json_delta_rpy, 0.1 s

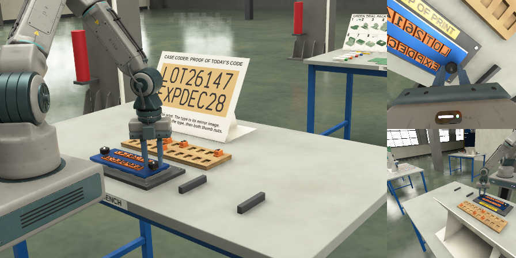R 410 -63 54, 0 -1 -100, 55 -83 1, 29. Base. Camera -539 -919 535, 76 57 -29, 59 -81 -5

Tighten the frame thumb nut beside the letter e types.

{"arm": {"position": {"x": -0.2, "y": 0.2, "z": 0.5}, "rotation": {"roll": 0.1, "pitch": 0.0, "yaw": -11.3}, "grip": 0.00}}
